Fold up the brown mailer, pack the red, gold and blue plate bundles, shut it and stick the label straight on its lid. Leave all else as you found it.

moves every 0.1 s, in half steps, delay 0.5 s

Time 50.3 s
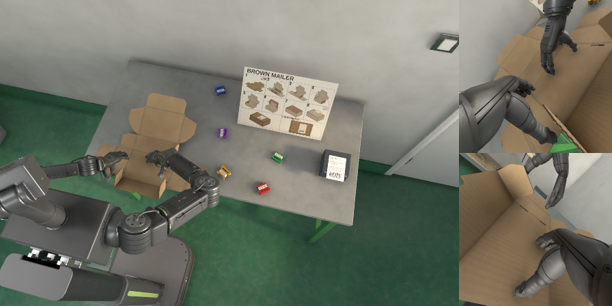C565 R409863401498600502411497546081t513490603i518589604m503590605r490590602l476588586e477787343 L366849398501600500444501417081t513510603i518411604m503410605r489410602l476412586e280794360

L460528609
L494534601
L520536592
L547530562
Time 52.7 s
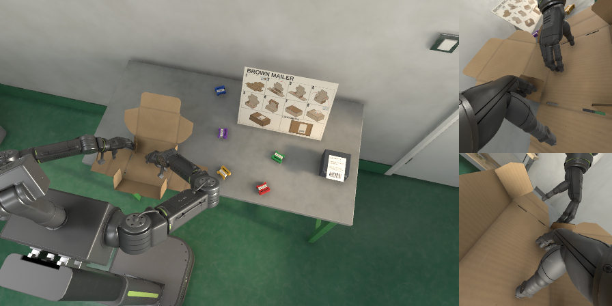C565 R409863400497600502411497545081t512490603i518589604m505588605r490590602l476588586e477787343 L372854414500600500416500445081t513511603i520416605m503410605r489410602l476412586e285787373

Rt503503501m497500501
hold
hold
L484480507
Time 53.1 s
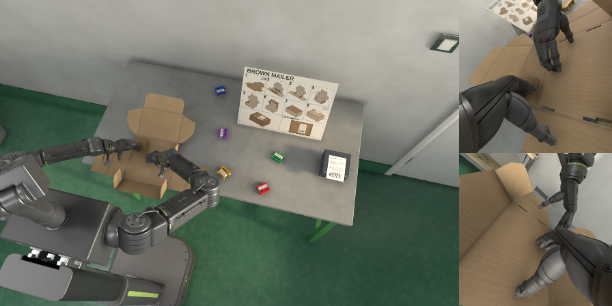C565 R409863400497600502411497545081t512490603i518589604m504589605r490590602l476588586e477787343 L375858414500600500416500445081t513511603i518412605m503411605r489410602l476412586e290791373

Rm498501500 L461446519
L433428528m500498499
L413432527m500499500
Rt503503500 L415434505
L432426475501498498500m500501500
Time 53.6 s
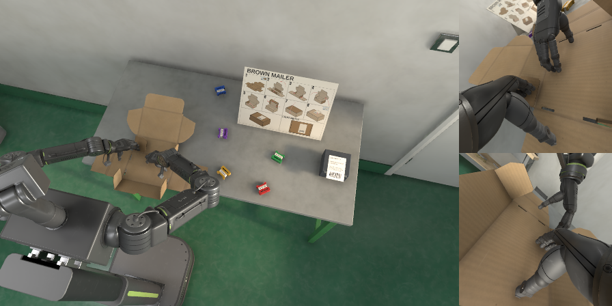C565 R409863400497600502411497545081t512490603i518589604m503589605r490590602l476588586e477787343 L375858414500600500416501445081t513511603i518411604m504411605r489410602l476412586e290791373

L464424440505492494500
Rt503503501m499500501 L497432409510484488500
L523450390515476481500e460506444
L541464381522472477500e480536439
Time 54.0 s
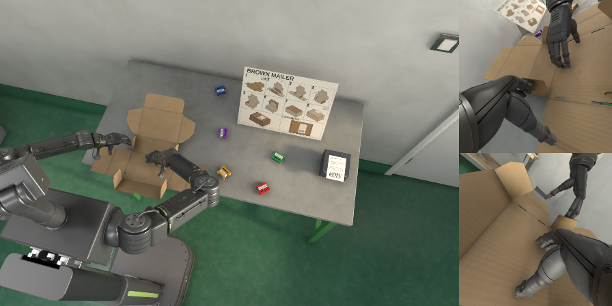C565 R409863400498600502411497545081t513490603i518589604m503590605r490590602l476588586e477787343 L363847418500600500416501445081t513511603i518411604m504409605r489410602l476412586e280782372

L553474378524468473500e496562435
Rm499500501 L561478379524466471500
L561492379524466471500
L559508378522468474500
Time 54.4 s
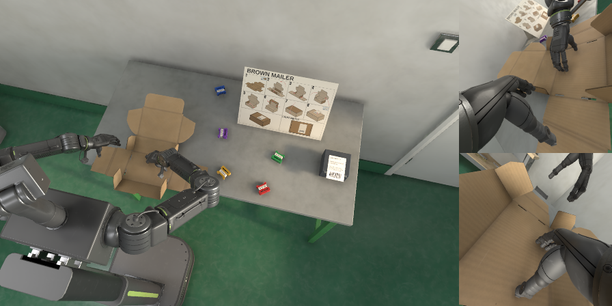C565 R409863400498600502411497545081t513490602i518589604m503590605r490590602l476588586e477787343 L360837407505600505420507440081t513511603i518411604m504411605r489410602l476412586e271778365

Rm500500501 L551538384518474478500
L541568397e542578405
L529592423506492492500e534556427
L521606452e529540452
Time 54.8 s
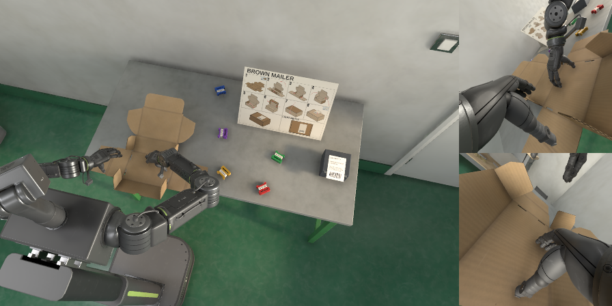C565 R409863400497600502411497545081t513490603i518589604m503590605r490590602l476588586e477787343 L369834388516597520434526430081t513511603i518411604m504411605r489410602l476412586e271789354

Rm500499501 L514602480e526528472
L507590501
L505564512
L505534519
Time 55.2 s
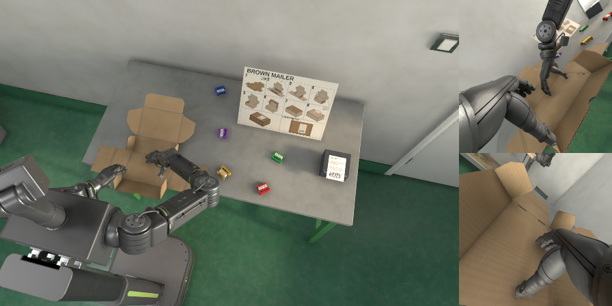C565 R409863400497600502411497545081t513491603i518589604m503590605r490590602l476588586e477787343 L376842372522593530445537425081t513511603i518411604m504411605r489410602l476412586e278802339

L509502530499500502500
L513474547495500503500
L518460564488498508500
L520454573480500515500
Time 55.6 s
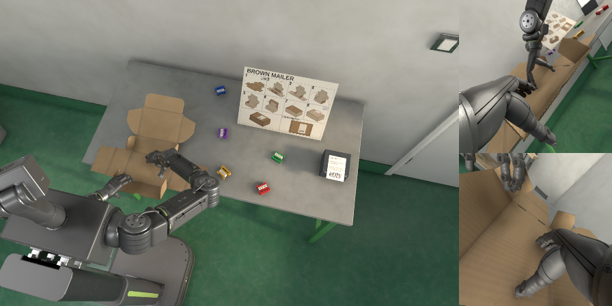C565 R409863401497600502411497545081t513490603i518589604m503590605r490590602l476588586e477787343 L378856370522593531445538425081t513511603i518411604m504411605r489410602l476412586e281806335

L520466573472500521500t500498501
L521482566467502525500e540490593
L518502548467500525500t499496501e545492578
Rm500498500 L514518527467500525500
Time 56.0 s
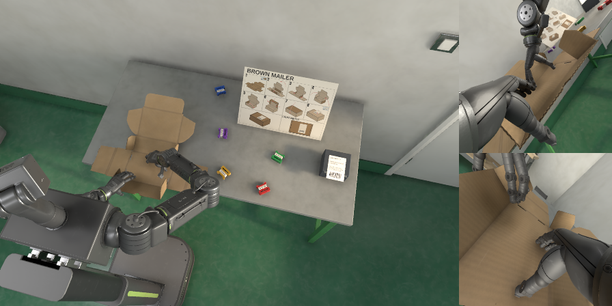C565 R409863401497600502411497545081t513490603i518589604m503590605r490590602l476588586e477787343 L379855377521594528445535424081t513512603i518411604m504411605r489410602l476412586e283807340

L511534506469498521500t499495502
L508546491474498520500t500495502
Rm500498501 L504550485480498515500t500495502
L501548483
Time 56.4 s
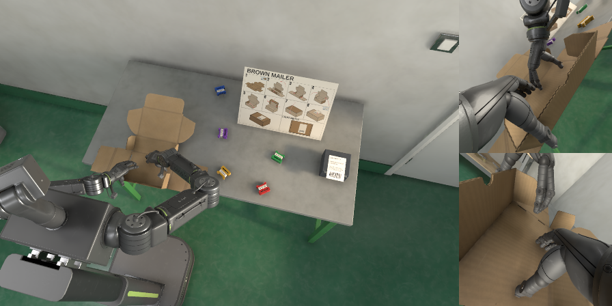C565 R409863400497600502411497545081t513490603i518589604m503590605r490590602l476588586e477787343 L382852386511598515443519420081t513514602i518411604m504411605r489410602l476412586e287806350

L499536486
hold
hold
Rt502503500 Lt500501500
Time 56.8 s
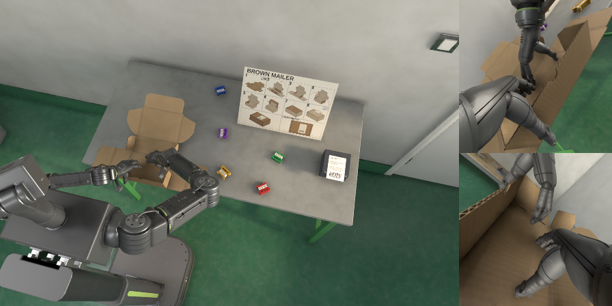C565 R409863401498600501411497545081t513490603i518589604m503590605r490590602l476588586e477787343 L383858386499600498442498418081t513509604i518411604m504411605r489410602l476412586e295807357

Lm500500501
Lt500502499
Rm500497502
hold
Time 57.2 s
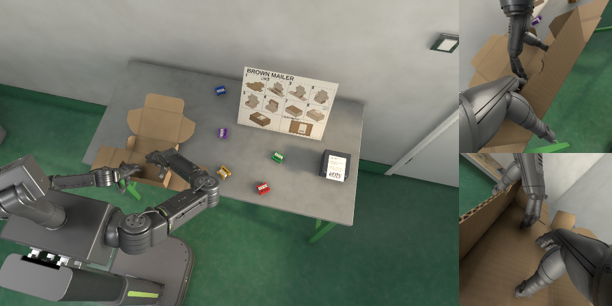C565 R409863401498600502411497545081t513490603i518589604m503590605r490590602l476588586e477787343 L383862385498600496443496418081t513508604i518411604m503410605r489410602l476412586e296808356

Lt500501500
Lt500501500
Lt500501500
Rm501496501
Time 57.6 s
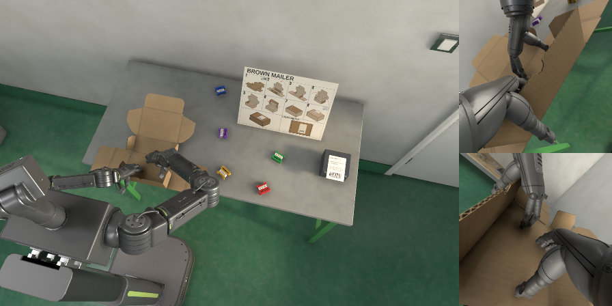C565 R409863400498600502411497545081t513491602i518589604m503591605r490590602l476588586e477787343 L383862385498600497443496418081t513509604i518411604m503410605r489410602l476412586e296808356

Lm501501501
hold
R501498498t501513503i500492501m500494500r500496500l501497502 Lt500499500
R502460501t500517503i500486501m500489500r500490500l501493504
R508418506501498498500t500519502i500485501m500487500r500489500l501491504
R526388516508494496500t499513500i500487500m500488500r500489500l500491504
R548386521514486493500t499508500i500487500m500488500r500489500l500492503
R575402528519478490500t500507500i500490500m500488500r500489500l500491502
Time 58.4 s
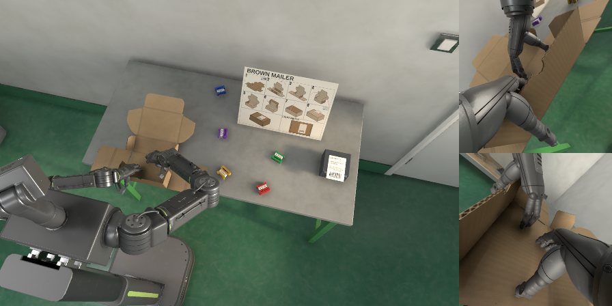C565 R409863400498600502411497545081t513491602i518587604m503591605r490590602l476587586e477787343 L383861385498600497443497418081t513511603i518411604m503410605r489410602l476412586e296808356

R591424534521474487500i500495500m500489500r500489500l500492501e543442486 Lt500499500
R593450535523474488500t501507499i500494499m500497499r500491500l500491500 Lm501503501
R581476533519478490500t500497500i500499500m500499500r500498500l500497500 Lt500498500m501504501
R559510525514484493500t500501500m500498500r500498500l500498500
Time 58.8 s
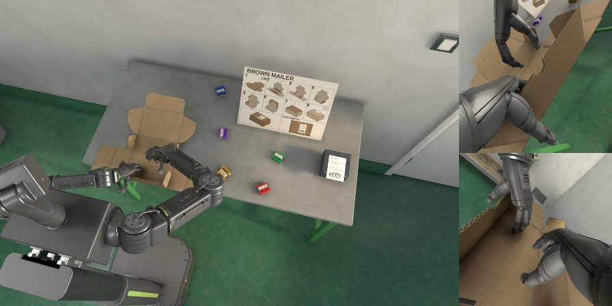C565 R411851402499600504410497544052t513509604i518571605m503576605r490577602l477578591e480782343 L383861385498600497443496418081t513511603i518411604m503409605r489410602l476412586e296808356

R538538520t501514497i499493499m500494499l500499500 Lt500498501m501505501
R523558516t499500500i500501500m500499500l500501500 Lt500497501
R513560513t500499500m500499500l500499500 Lm501506501
R506544508501500498500t499493501
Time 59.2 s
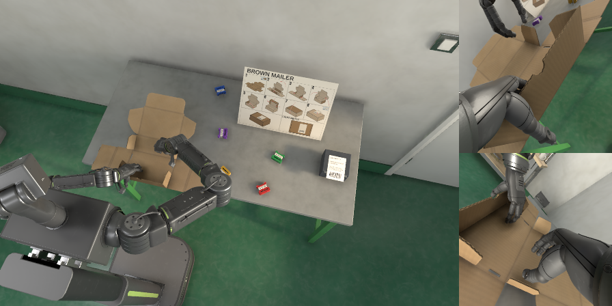C565 R425839408504599515405499531035t513516604i518562605m503566605r490565602l477567592e488773341 L383862385498600497443496418081t513510603i518411604m503408605r489410602l476412586e296808356

Lm501507501
R500510500 Lt499500499
hold
Lm501507502
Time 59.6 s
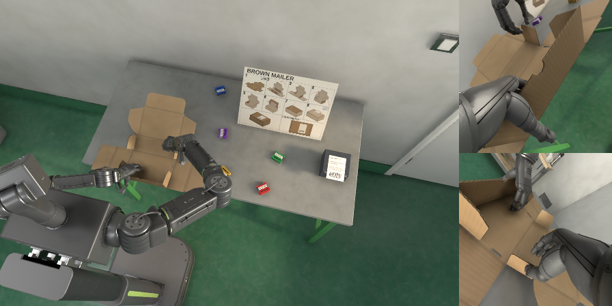C565 R431845412505598520403500526028t513521604i517560605m503563605r490564602l477566592e488775340 L383862385498600497443496418081t513508604i518411604m503408605r489410602l476412586e296808356

Lt500499500
Lt500499501
hold
R498498499
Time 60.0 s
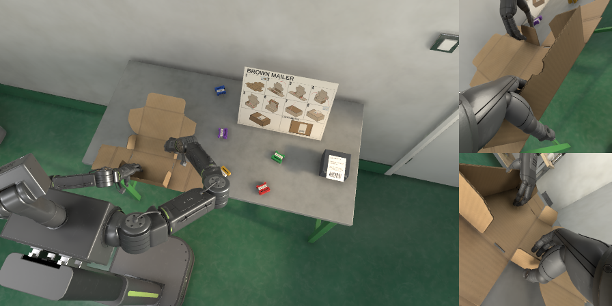C565 R432849413505598520403500526034t513516604i518563605m503563605r490564603l477565592e486778340 L383862385498600497443496418081t513506603i518411604m503409605r489410602l476412586e296808356

Lm501507501
Lt501500500
R498498499
Lm501508502
hold
Lm500507502
hold
Rt500503500i500498500m500498500r500497500l500499500
Rt500505500i500496500m500495500r500494500l500497500 Lm500507501
Rt500505500i500496500
Rt500504500i500496500m500495500r500494500l500497500 Lt499499500
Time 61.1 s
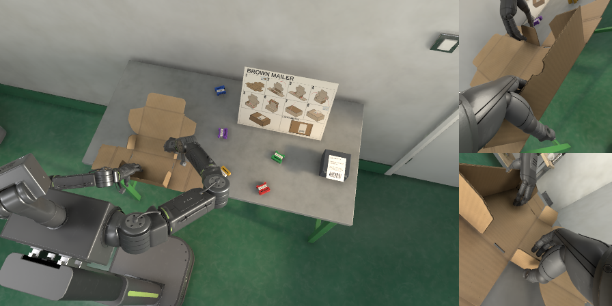C565 R432849413505598520403500526034t513516604i518563605m503563605r490564603l477565592e486778340 L383861385498600497443497418081t514506604i518411604m504410605r489410602l476412586e296808356

Rt500504500i500496500m500495500r500494500l500497500
Rt500504500i500496500r500494500l500497500
Rt500504500i500496500m500495500r500494500l500496500
Rt500504500i500496500m500495500r500494500l500495500
Rt500504500i500496500m500495500r500494500l500495500
Rt500504500i500496500m500495500r500494500l500494500
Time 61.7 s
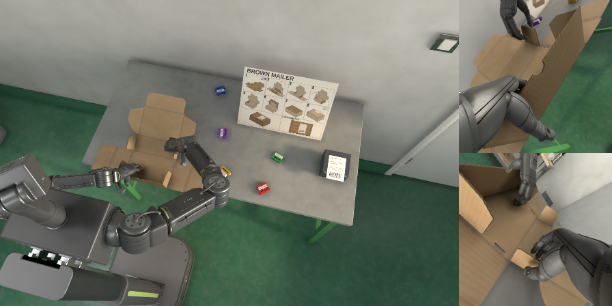C565 R432849413505598520403500526024t513521604i518558605m503557605r490557603l477562592e486778340 L383861385498600497443497418081t513506604i518411604m503411605r489410602l476412586e296808356

Rt500504500i500496500m500495500r500494499l500494500
Rt500504500i500495500m500495500r500495499l500493500
Rt500504500i500495500m500495500l501493499 Lm500506501
Rt499500500i500495500m500496500r500499500l501493499
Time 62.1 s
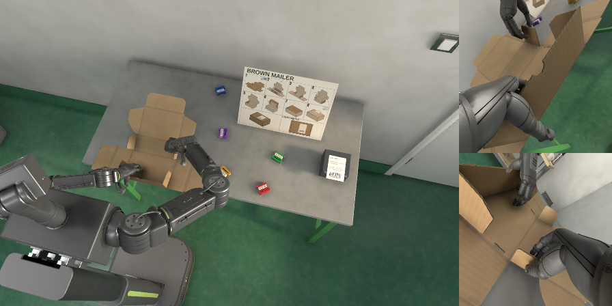C565 R432849413505598520403500526015t513525604i518554605m503552605r490551603l477558592e486778340 L383861385498600497443497418081t513506604i518411604m503411605r489410602l476412586e296808356

Rt500499500i500495500m500497500 Lt501500500
Rt500503499i500497500m500499500l500496500
Rt501510497i499498499m500499499r500499499l500497500
Rt502517494i499496497m500498498r500498499
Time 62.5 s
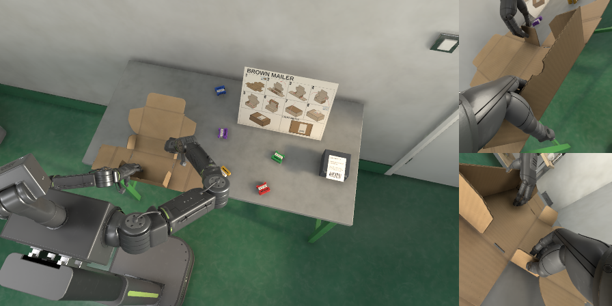C565 R432849413505598520403500526005t513530605i518548605m503545605r489544602l476550592e486778340 L383861385498600497442497418081t513506604i518411604m503411605r489410602l476412586e296808356

Rt502518493i499494496m500496497
Rt501516494m501495497r501497499l500499500
Rm501494497r501496498
Ri500494498 Lt499500500m500505501
